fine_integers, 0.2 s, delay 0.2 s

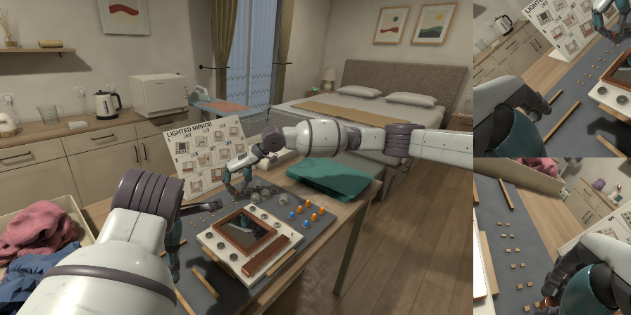R 834 -109 72, 4 3 -100, 71 70 5, 12, tips 22 41 153, 34 74 154, 9 73 155. L 648 278 170, 0 0 -100, -94 34 0, 119, tips 21 12 152, 30 -128 154, 6 -128 154. Base. Camera 259 440 599, 65 -62 -44, -68 -73 2
83375,-10894,7164,12050,28688,644,1223,2181,4098,15299,3397,7384,15402,889,7339,15450,64850,27811,17049,-18087,25677,-9,11900,2143,1202,15234,2972,-12770,15420,592,-12838,15448,0,0,0

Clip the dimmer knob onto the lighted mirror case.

72818,-10571,7852,14780,27378,628,0,2329,6346,14551,3193,6430,15097,787,6288,15000,64809,27760,17148,-18079,25656,9,11883,2198,1160,15231,2967,-12774,15401,595,-12842,15443,-8,-5,-1
